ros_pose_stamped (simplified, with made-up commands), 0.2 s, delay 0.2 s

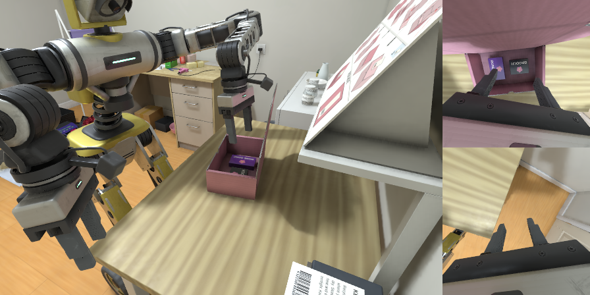R 435 -340 162, 18 0 -98, 70 -71 13, 45. L 438 101 160, 17 0 -99, 0 -100 0, 76. Base. Camera 729 -414 473, -49 70 -52, 82 57 -1
right_pose: {position: {x: 0.4354, y: -0.3403, z: 0.1620}, orientation: {x: 0.920, y: 0.381, z: 0.082, w: 0.034}}
right_gripper: {position: 0.0453}
left_pose: {position: {x: 0.4380, y: 0.1014, z: 0.1603}, orientation: {x: -0.996, y: -0.001, z: -0.086, w: 0.001}}
left_gripper: {position: 0.0760}
base: {forward: 0.0000, left: 0.0000, turn_left: 0.000}

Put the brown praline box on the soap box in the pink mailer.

right_pose: {position: {x: 0.4353, y: -0.3405, z: 0.1618}, orientation: {x: 0.920, y: 0.382, z: 0.081, w: 0.034}}
left_pose: {position: {x: 0.4171, y: 0.1318, z: 0.1903}, orientation: {x: -0.996, y: 0.007, z: -0.091, w: -0.008}}
